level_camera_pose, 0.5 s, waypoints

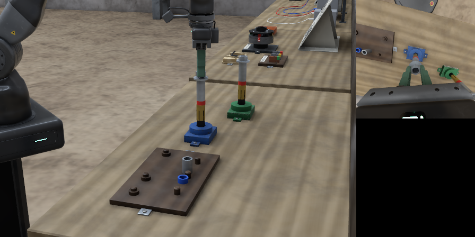R 57 345 1311, 0 100 0, 2 0 100, 23. Camera 538, 0 34 94, 100 1 0
R514586578500600500502500600023

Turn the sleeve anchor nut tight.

R514586578500600500589500545000
